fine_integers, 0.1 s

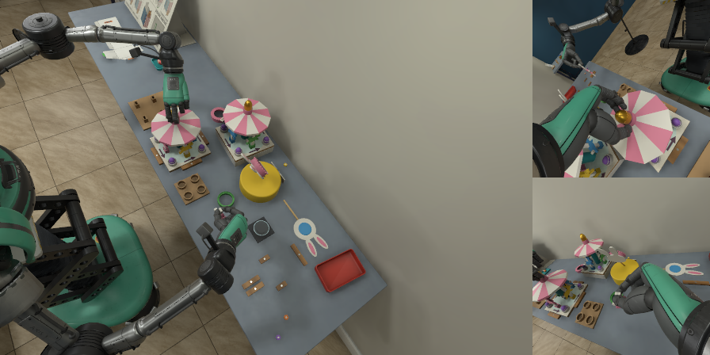R 520 -284 187, -2 80 -60, 100 2 -1, 0, tips 16 39 124, 17 55 125, 6 45 62, -10 42 56, -22 42 51. L 549 101 186, 0 1 -100, 41 91 1, 31, tips 16 -25 124, 24 -72 126, 6 -70 125, -10 -42 58, -22 -41 53. Base. Camera 374 -568 950, 36 36 -86, 84 -53 13
51974,-28392,18748,-16498,-16763,-8088,0,1568,3891,12445,1667,5493,12532,626,4516,6227,-1009,4244,5619,-2199,4205,5116,54868,10058,18640,-6506,-30730,-238,3111,1614,-2476,12428,2419,-7169,12554,645,-7005,12496,-971,-4173,5801,-2180,-4124,5256,0,0,0

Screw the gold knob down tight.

51944,-28422,18739,-16504,-16767,-8088,0,1669,5089,12045,1771,4491,12132,622,4521,6223,-1018,4261,5584,-2163,4210,5130,54698,10025,18866,865,-31373,-113,3355,1556,-2239,12429,2418,-7102,12554,643,-7044,12495,-972,-4088,6334,-2073,-3936,5762,-5,5,-2
